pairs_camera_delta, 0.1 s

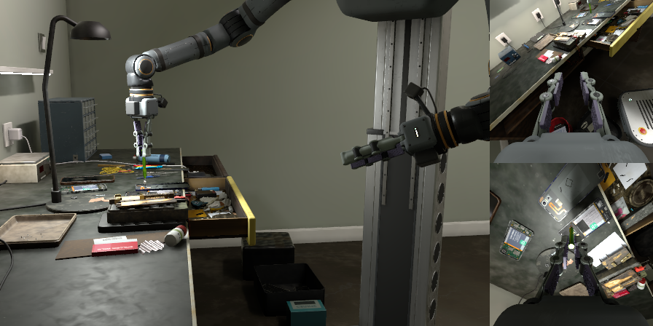R -283 -36 1341, 0 98 17, 86 9 -50, 9. L 203 -8 876, -83 29 47, 54 17 83, 32. Camera 1081, 0 -99 -17

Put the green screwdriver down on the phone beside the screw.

R: position x=+0 y=+0 z=+0 grip=-9 | L: position x=+0 y=+0 z=+0 rotation rx=-0.1 ry=+0.0 rz=+0.0
